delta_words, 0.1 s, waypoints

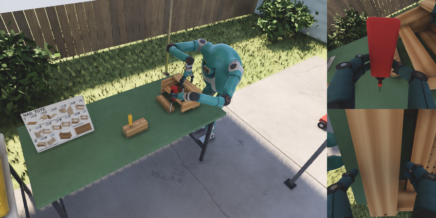R 271 1195 1637, 0 100 0, -83 0 -56, 108, tips 0 -63 146, 12 62 147, -12 62 147. L 140 1160 1404, -60 52 61, 80 41 43, 35, tips 0 26 144, 12 -26 146, -12 -26 146. Base. Camera 1359, 3 68 73, 100 -5 0

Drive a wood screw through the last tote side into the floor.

R right 0 open 1t500499500i500500500m500500500 L right 5 up 22 away 20 tipaway 17 ccw 4 tipright 3 close 15t500462480i500533487m500533487 B500500500
